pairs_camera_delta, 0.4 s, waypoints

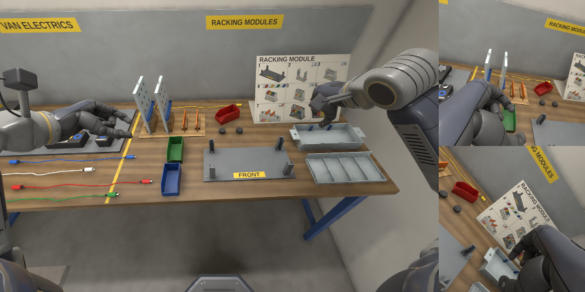R 275 -79 514, 18 52 83, -17 -82 55, 16, tips 15 25 124, 15 68 125, 6 44 74, -10 40 67, -21 39 60. L -223 -46 444, 71 27 65, 32 70 -64, 21, tips 15 -21 124, 15 -72 125, 6 -44 74, -10 -40 66, -21 -39 60. Base. Head 0 49. Camera 613, 0 -66 -75

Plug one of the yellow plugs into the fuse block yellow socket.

R: position x=+0 y=+0 z=+1 rotation rx=-0.1 ry=+0.0 rz=+0.0 grip=+1 thumb thumb_x=+0 thumb_y=-1 thumb_z=+1 index index_x=+0 index_y=+0 index_z=+0 middle middle_x=+0 middle_y=+0 middle_z=-1 ring ring_x=-1 ring_y=+0 ring_z=+0 little little_x=+0 little_y=+0 little_z=+0 | L: position x=+0 y=-1 z=+1 rotation rx=-0.1 ry=+0.1 rz=+0.0 grip=-1 thumb thumb_x=+0 thumb_y=+0 thumb_z=+0 index index_x=-1 index_y=+0 index_z=+0 middle middle_x=+0 middle_y=+0 middle_z=+0 ring ring_x=+0 ring_y=+0 ring_z=-1 little little_x=+0 little_y=+0 little_z=+0 | base forward=+96 left=+12 turn_left=+1.3 | head pan=+0.1 tilt=+0.0
